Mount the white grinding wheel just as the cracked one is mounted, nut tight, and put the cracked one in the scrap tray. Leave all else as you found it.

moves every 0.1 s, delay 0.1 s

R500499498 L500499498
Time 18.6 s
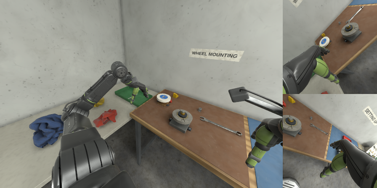C530 R582570290500600500580500560096t515488623i521606624m504606625r487607622l472604602e608536214 L499581371500600501420500440096t515512623i521394624m504394625r487393622l472396602e423579335 E553530

hold
Le506508502
Le511513504
Le512514504
Le513514504
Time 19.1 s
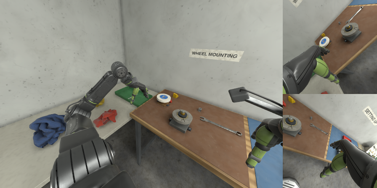C530 R582570290500600500580500560096t515488623i521606624m504606625r487607622l472604602e608536214 L499581371500600500420500440096t515512623i521394624m504394625r487393622l472396602e427583336 E553530

Le514516504
Le516515505
L501498498e517514505
Le513510503
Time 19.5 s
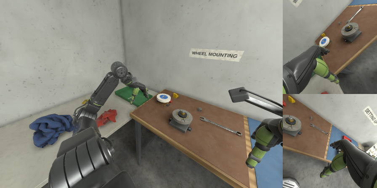C530 R582570289500600500580500560096t515488623i521606624m504606625r487607622l472604602e608536214 L499581371500600500420501440096t515512623i521394624m504394625r487393622l472396602e434589338 E553530

hold
hold
hold
hold
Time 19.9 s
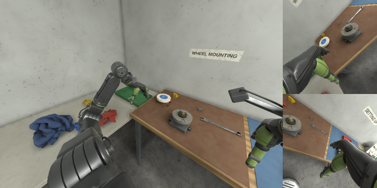C530 R582570289500600500580500560096t515488623i521606624m504606625r487607622l472604602e608536214 L499581371500600501420501440096t515512623i521394624m504394625r487393622l472396602e435590338 E553530

R500496499 L500496499
R500489499e499490501 L500489499e500491500
R499481498e500482501 L500481498e500483500
R500476498e500477501 L500475498e500477500
R500477498e500478501 L500476498e500478500
